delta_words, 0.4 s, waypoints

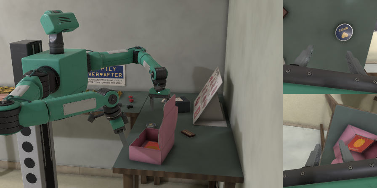R -79 568 1221, 28 95 15, -24 -8 97, 44. L 98 616 1739, 0 100 -2, -94 1 35, 80. Base. Camera 714, 0 29 96, 100 1 0

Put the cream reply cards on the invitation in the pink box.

R right 0 L right 21 up 1 away 146 ccw 1 B500500500
